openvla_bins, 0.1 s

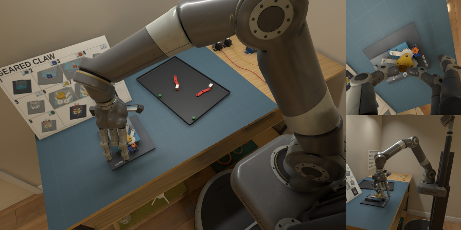R -190 69 696, 3 61 79, 0 79 -61, 15, tips 0 -22 158, 30 95 176, 0 17 160, -30 95 176. Base. Camera 1474, -4 -60 -80

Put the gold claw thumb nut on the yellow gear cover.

128 129 130 128 128 128 0 128 128 128 128 128 128 128 128 128 128 128 128 128 128 128
